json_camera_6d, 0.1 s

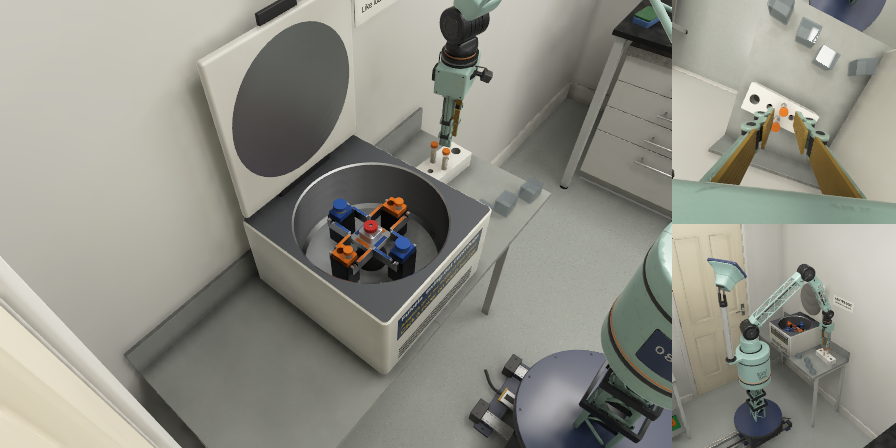R 319 -256 1463, 6 64 77, -46 70 -55, 40. Base. Camera 1167, -6 -64 -77
{"arm": {"position": [0.319, -0.256, 1.463], "rotation": [0.887, 0.317, -0.335, -0.457, 0.702, -0.546], "gripper": 0.040}, "base": [0.000, 0.000, 0.000]}

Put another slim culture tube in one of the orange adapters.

{"arm": {"position": [0.320, -0.246, 1.476], "rotation": [0.887, 0.317, -0.335, -0.457, 0.702, -0.546], "gripper": 0.040}, "base": [0.000, 0.000, 0.000]}
